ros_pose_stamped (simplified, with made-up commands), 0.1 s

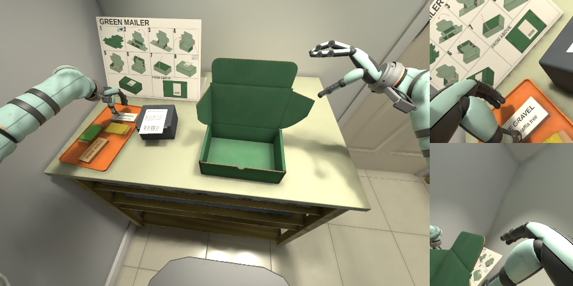R 571 -183 1088, 10 86 -49, 46 40 79, 81, tips 12 -11 103, 18 86 105, 3 89 105. L 631 437 876, 0 0 -100, -100 3 0, 48, tips 13 -9 104, 18 -70 105, 4 -70 105. Base. Head 7 43. Camera 159 10 1327, 60 9 -79, 12 -99 -2
right_pose: {position: {x: 0.5715, y: -0.1826, z: 1.0885}, orientation: {x: -0.231, y: -0.833, z: -0.497, w: 0.077}}
right_gripper: {position: 0.0806}
right_thumb: {thumb_x: 0.0125, thumb_y: -0.0107, thumb_z: 0.1031}
right_index: {index_x: 0.0175, index_y: 0.0861, index_z: 0.1052}
right_middle: {middle_x: 0.0031, middle_y: 0.0895, middle_z: 0.1052}
left_pose: {position: {x: 0.6310, y: 0.4366, z: 0.8760}, orientation: {x: -0.698, y: 0.716, z: 0.001, w: 0.000}}
left_gripper: {position: 0.0481}
left_thumb: {thumb_x: 0.0125, thumb_y: -0.0093, thumb_z: 0.1041}
left_index: {index_x: 0.0175, index_y: -0.0699, index_z: 0.1053}
left_middle: {middle_x: 0.0037, middle_y: -0.0701, middle_z: 0.1053}
base: {forward: 0.0000, left: 0.0000, turn_left: 0.000}
head: {pan: 0.120, tilt: 0.751}

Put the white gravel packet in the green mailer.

right_pose: {position: {x: 0.5716, y: -0.1825, z: 1.0883}, orientation: {x: -0.231, y: -0.833, z: -0.497, w: 0.077}}
right_thumb: {thumb_x: 0.0125, thumb_y: -0.0108, thumb_z: 0.1034}
right_index: {index_x: 0.0177, index_y: 0.0889, index_z: 0.1041}
right_middle: {middle_x: 0.0032, middle_y: 0.0888, middle_z: 0.1050}
left_pose: {position: {x: 0.6300, y: 0.4377, z: 0.8632}, orientation: {x: -0.701, y: 0.713, z: 0.001, w: 0.000}}
left_gripper: {position: 0.0483}
left_thumb: {thumb_x: 0.0126, thumb_y: -0.0089, thumb_z: 0.1041}
left_index: {index_x: 0.0175, index_y: -0.0701, index_z: 0.1053}
left_middle: {middle_x: 0.0037, middle_y: -0.0699, middle_z: 0.1053}
base: {forward: -0.0001, left: -0.0001, turn_left: 0.000}
